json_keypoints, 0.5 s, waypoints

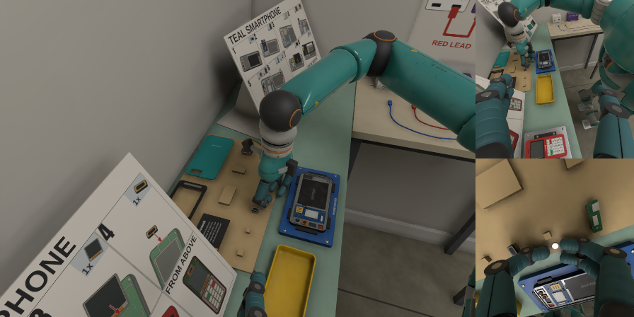R 494 -203 5, 0 -1 -100, -36 -93 1, 13, tips 0 -15 129, 12 15 131, -12 14 131. L 387 122 217, -12 -85 -51, -97 20 -11, 126, tips 0 75 145, 12 -74 147, -12 -74 147. Camera 430 236 536, 23 -69 -68, -95 -30 -2
{"right": {"points": [493.7, -202.1, 125.2, 499.4, -187.5, 5.1, 487.7, -218.2, 5.3], "thumb": [0.0, -15.5, 129.4], "index": [11.5, 14.7, 130.7], "middle": [-11.5, 14.3, 131.0]}, "left": {"points": [401.6, 224.6, 277.4, 316.3, 136.7, 208.5, 458.5, 107.4, 224.9], "thumb": [0.0, 75.2, 145.4], "index": [11.5, -74.1, 146.5], "middle": [-11.5, -74.1, 146.5]}}

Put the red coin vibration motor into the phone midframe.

{"right": {"points": [493.8, -202.1, 123.2, 497.4, -192.6, 3.1, 489.7, -213.1, 3.2], "thumb": [0.0, -10.4, 129.3], "index": [11.5, 9.7, 130.5], "middle": [-11.5, 9.3, 130.0]}}
